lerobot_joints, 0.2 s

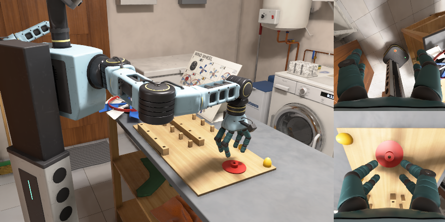R joints 94 123 -96 106 -93 88 13, 227 -597 73, 0 0 -100, -87 50 0, 46, tips 18 -31 131, 19 31 131, -19 31 131, -19 -31 131. L joints 150 93 -126 119 -80 112 -26, 348 401 217, 0 0 -100, 57 -82 0, 112, tips 19 66 131, 19 -66 131, -19 -66 131, -19 66 131. Torso joints 687. Base. Camera -609 -862 553, 78 50 -37, 54 -84 0
{"right_j1.pos": 93.9, "right_j2.pos": 123.3, "right_j3.pos": -95.7, "right_j4.pos": 106.1, "right_j5.pos": -92.8, "right_j6.pos": 88.1, "right_j7.pos": 12.9, "right_grip.pos": 41, "right_thumb_x.pos": 18.3, "right_thumb_y.pos": -31.2, "right_thumb_z.pos": 131.3, "right_index_x.pos": 18.6, "right_index_y.pos": 31.1, "right_index_z.pos": 131.3, "right_middle_x.pos": -18.6, "right_middle_y.pos": 31.2, "right_middle_z.pos": 131.1, "right_ring_x.pos": -18.6, "right_ring_y.pos": -30.7, "right_ring_z.pos": 131.1, "left_j1.pos": 150.5, "left_j2.pos": 92.6, "left_j3.pos": -126.0, "left_j4.pos": 118.6, "left_j5.pos": -79.9, "left_j6.pos": 112.5, "left_j7.pos": -26.3, "left_grip.pos": 100, "left_thumb_x.pos": 18.6, "left_thumb_y.pos": 66.1, "left_thumb_z.pos": 131.1, "left_index_x.pos": 18.6, "left_index_y.pos": -66.1, "left_index_z.pos": 131.0, "left_middle_x.pos": -18.6, "left_middle_y.pos": -66.1, "left_middle_z.pos": 131.0, "left_ring_x.pos": -18.6, "left_ring_y.pos": 66.1, "left_ring_z.pos": 131.0, "t1.pos": 687.3, "forward.pos": 0.0, "left.pos": 0.0, "turn_left.pos": 0.0}

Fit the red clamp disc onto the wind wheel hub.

{"right_j1.pos": 95.6, "right_j2.pos": 123.3, "right_j3.pos": -99.0, "right_j4.pos": 105.9, "right_j5.pos": -94.2, "right_j6.pos": 86.6, "right_j7.pos": 12.9, "right_grip.pos": 32, "right_thumb_x.pos": 18.3, "right_thumb_y.pos": -26.2, "right_thumb_z.pos": 131.3, "right_index_x.pos": 18.6, "right_index_y.pos": 26.1, "right_index_z.pos": 131.3, "right_middle_x.pos": -18.6, "right_middle_y.pos": 26.3, "right_middle_z.pos": 131.1, "right_ring_x.pos": -18.6, "right_ring_y.pos": -25.8, "right_ring_z.pos": 131.1, "left_j1.pos": 150.3, "left_j2.pos": 92.8, "left_j3.pos": -126.1, "left_j4.pos": 118.8, "left_j5.pos": -80.2, "left_j6.pos": 112.3, "left_j7.pos": -26.3, "left_grip.pos": 100, "left_thumb_x.pos": 18.6, "left_thumb_y.pos": 66.1, "left_thumb_z.pos": 131.0, "left_index_x.pos": 18.6, "left_index_y.pos": -66.1, "left_index_z.pos": 131.0, "left_middle_x.pos": -18.6, "left_middle_y.pos": -66.1, "left_middle_z.pos": 131.0, "left_ring_x.pos": -18.6, "left_ring_y.pos": 66.1, "left_ring_z.pos": 131.0, "t1.pos": 689.2, "forward.pos": 0.0, "left.pos": 0.1, "turn_left.pos": 0.0}
